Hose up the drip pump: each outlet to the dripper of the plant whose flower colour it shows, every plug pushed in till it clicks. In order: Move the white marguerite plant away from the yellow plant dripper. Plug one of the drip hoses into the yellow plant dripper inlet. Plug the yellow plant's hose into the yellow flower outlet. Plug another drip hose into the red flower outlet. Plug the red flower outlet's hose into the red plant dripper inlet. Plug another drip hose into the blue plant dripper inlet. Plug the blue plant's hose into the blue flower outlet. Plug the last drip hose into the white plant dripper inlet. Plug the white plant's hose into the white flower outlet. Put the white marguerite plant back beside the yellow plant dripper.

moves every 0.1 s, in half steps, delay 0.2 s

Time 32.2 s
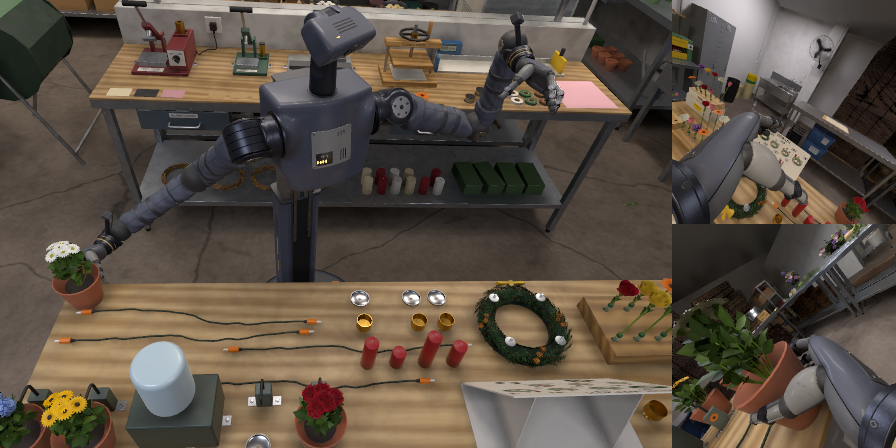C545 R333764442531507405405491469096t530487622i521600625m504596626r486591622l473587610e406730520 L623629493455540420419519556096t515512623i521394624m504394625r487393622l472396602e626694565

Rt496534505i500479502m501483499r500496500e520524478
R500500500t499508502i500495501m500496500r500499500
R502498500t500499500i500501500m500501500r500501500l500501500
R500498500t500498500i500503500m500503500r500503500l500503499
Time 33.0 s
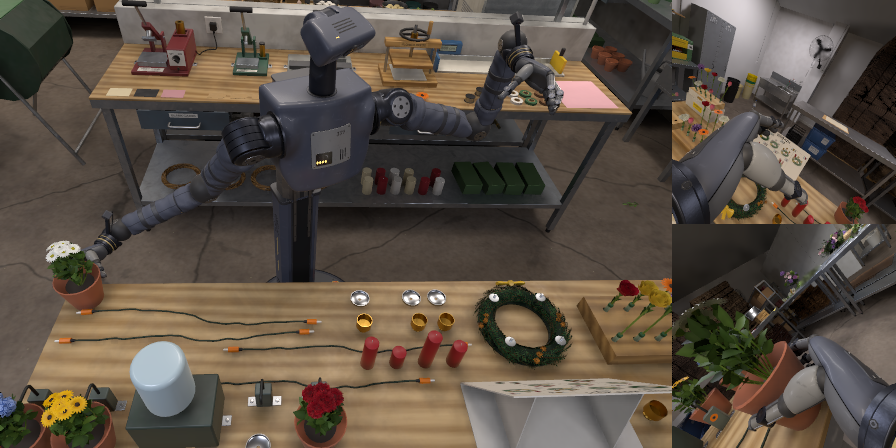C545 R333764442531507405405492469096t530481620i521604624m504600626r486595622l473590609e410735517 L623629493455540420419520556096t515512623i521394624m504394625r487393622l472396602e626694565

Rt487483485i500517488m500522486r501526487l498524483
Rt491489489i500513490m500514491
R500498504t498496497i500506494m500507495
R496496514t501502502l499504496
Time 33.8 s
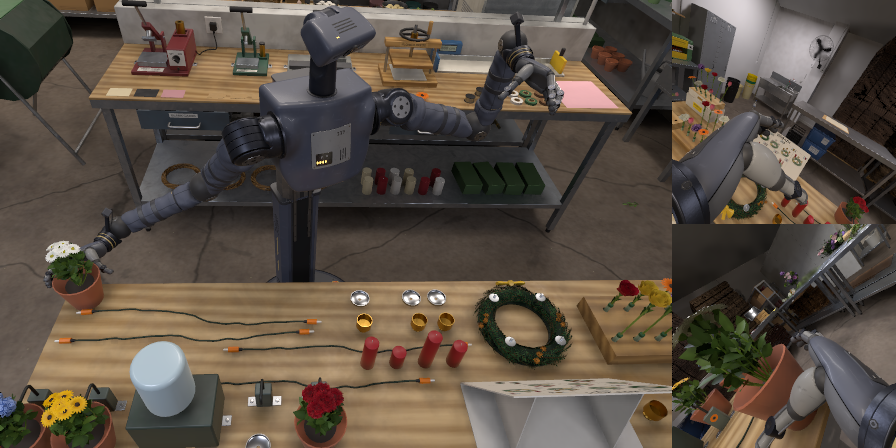C545 R331762447529507405405493470096t517467610i521625610m504626612r487627608l471620589e411733520 L623629493455540420419520556096t515512623i521394624m504394625r487393622l472396602e626694565

R512474532510528496500e566506554
R520472526510534496500e576504555
R524470520512534494500e568492558
R530470514512534494500
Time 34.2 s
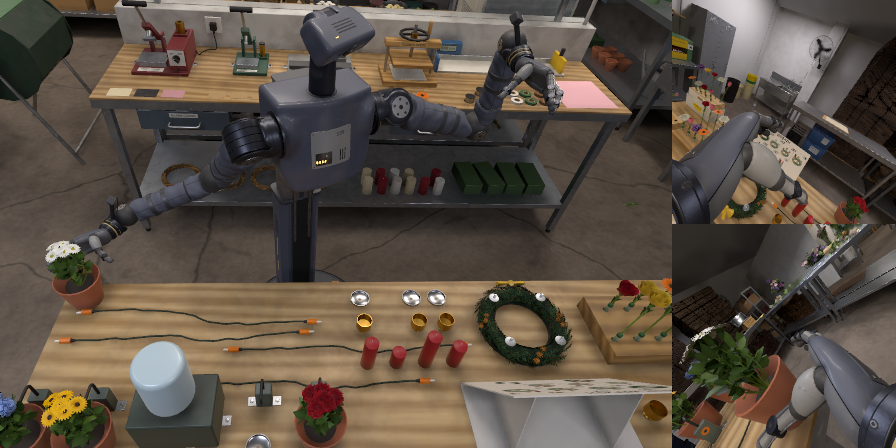C545 R332757455511514402401497489096t516467610i521625610m504626612r487627608l471620590e423733532 L623629493455540420419520556096t515512623i521394624m504394625r487393622l472396602e626694565

R538468508512536496500
R550464502512536496500
R566460494514534496500
R582456489514532496500
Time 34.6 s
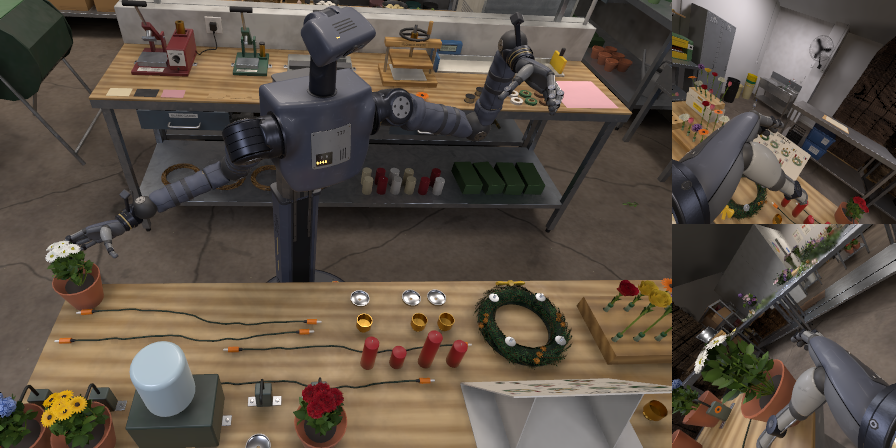C545 R338751457488522403401500512096t516467610i521625610m504626612r487627608l471620590e432724547 L623629493455540420419520556096t515512623i521394624m504394625r487393622l472396602e626694565

R594458483516530494500e468418544
R598464471518524494500e448434520
R596474459520512496500e442464496
R588488443522496496500e448496478
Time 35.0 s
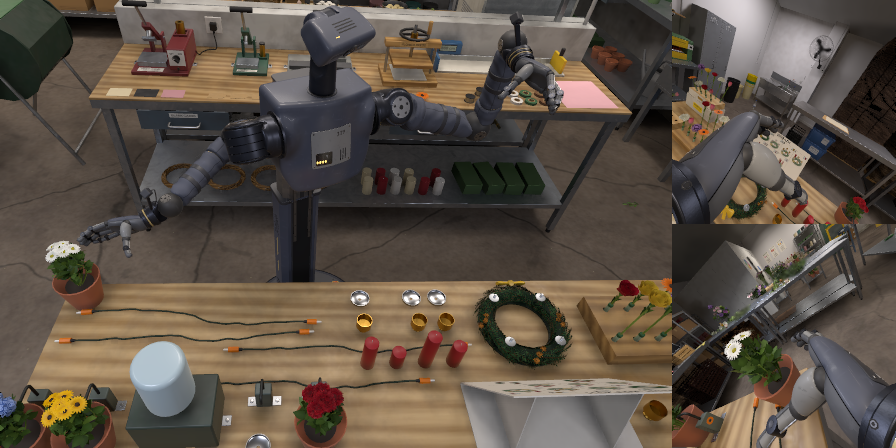C545 R356743455467533412406501535096t516467610i521625610m504626612r487627608l471620590e425706558 L623629493455540420419520556096t515512623i521394624m504394625r487393622l472396602e626694565

R581500431524484496500
R577506423522478496500e472546456
R575508423522476494500e488564450
R575508425522476494500e476556442
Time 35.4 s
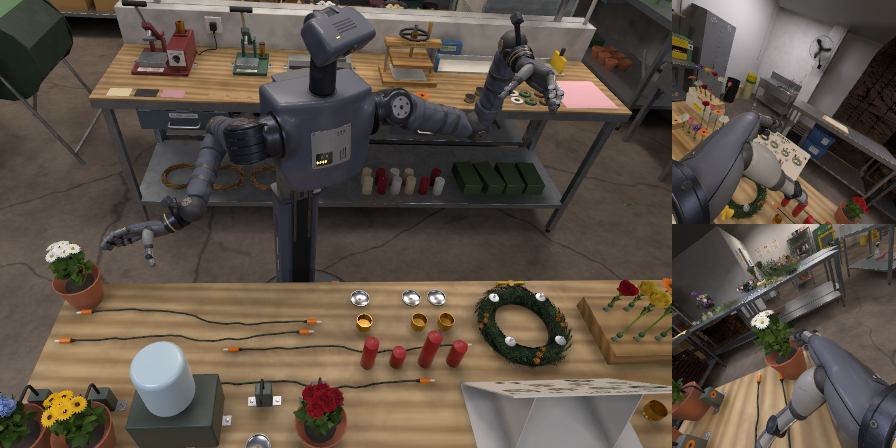C545 R375741443471549417405498532096t516467610i521625610m504626612r487627608l471620590e417710551 L623629493455540420419520556096t515512623i521394624m504394625r487393622l472396602e626694565

R571506429520478496500e456542434
R564506434518480496500e453534430
R554506442516482496500e458530432
R546506450514484496500e466526436
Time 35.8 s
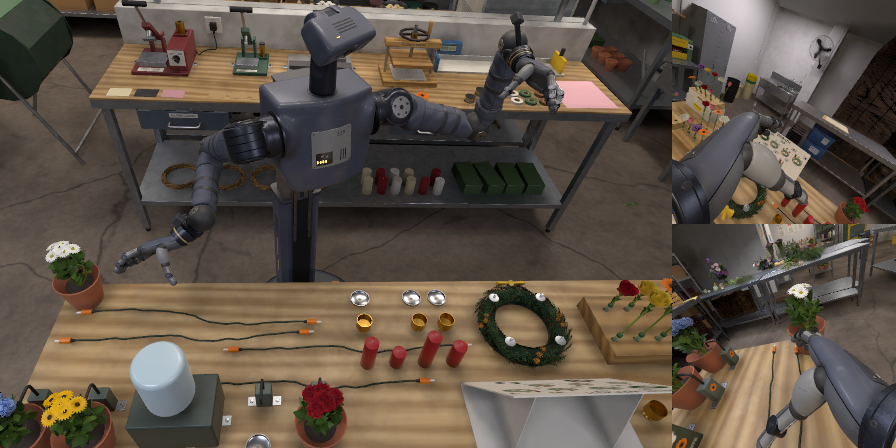C545 R391743427486562422401498516096t516467610i521625610m504626612r487627608l471620590e410720538 L623629493455540420419519556096t515512623i521394624m504394625r487393622l472396602e626694565

R540506458512486496500e474522442
R534504468510488498500e482518452
R524502476508492498500e488512464
R512500488e494506480
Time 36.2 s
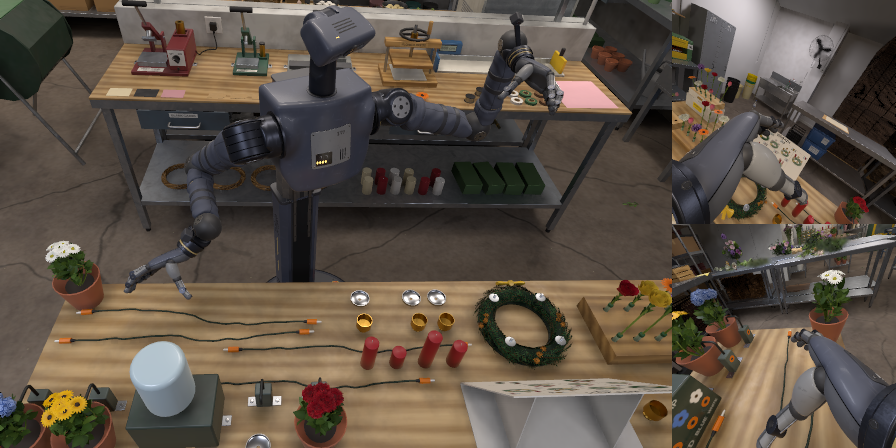C545 R402745416497570429400500504096t516467610i521625610m504626612r487627608l471620589e404726525 L623629493455540420419519556096t515512623i521394624m504394625r487393622l472396602e626694565

hold
R500500500
hold
hold
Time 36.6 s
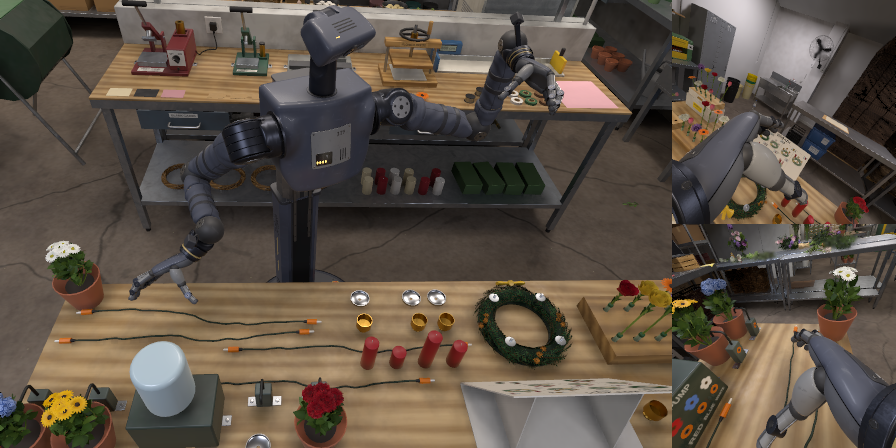C545 R404745415499571430400501502096t516467610i521625610m504626612r487627608l471620589e403726523 L623629493455540420419520556096t515512623i521394624m504394625r487393622l472396602e626694565

hold
R498502500
R498502500
hold
hold
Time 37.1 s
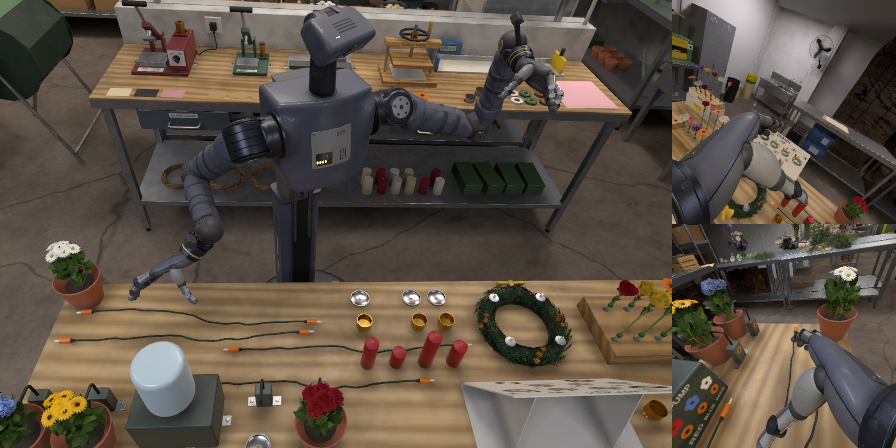C545 R404745415499571430400501502096t516467610i521625610m504626612r487627608l471620589e403726523 L623629493455540420419520556096t515512623i521394624m504394625r487393622l472396602e626694565

hold
Rt500503503i499497504m500489504r500496502
Rt501508507i497490508m500454502r500474507l500489509
Rt501514511i495484512m501427482r501429493l504454517
Rt498517510i496483510m502433462r502421466l507425495
Rt499513507r503444455l507433464
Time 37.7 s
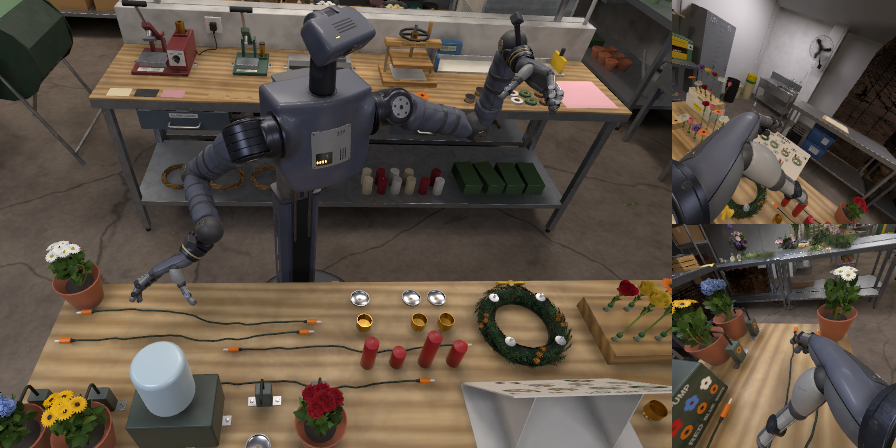C545 R404745415499571430400501502096t516474616i518617618m504582614r487596615l472606601e403726523 L623629493455540420419520556096t515512623i521394624m504394625r487393622l472396602e626694565

Rr502480463l502463456
Ri499498501m501498493l502492472
Rm500499495
R500502498t500511502i500495502m500499496r500500498l501501496
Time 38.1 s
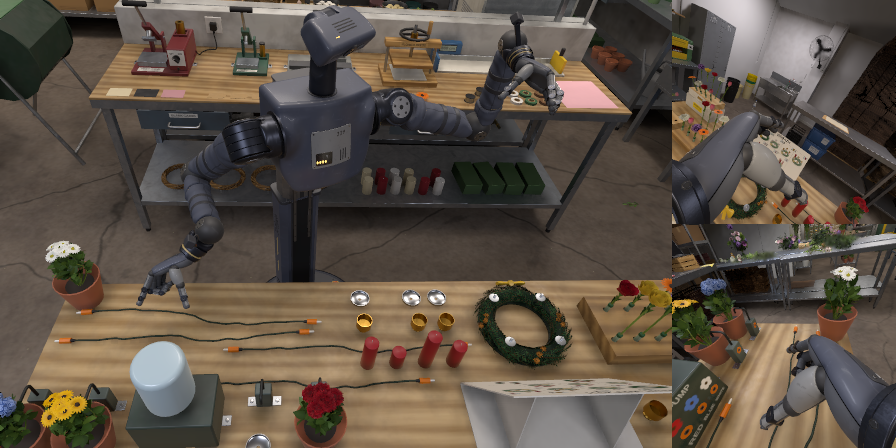C545 R404745415499571430400501502073t515488623i516606624m506544578r490540568l478538564e403726523 L623629493455540420419520556096t515512623i521394624m504394625r487393622l472396602e626694565

R506504492502498500500t500516501i500488502
R512508486t500515499i500488501
R516514480504498500500t500511494i500488497
R518516476506498500500t500510487i500491491
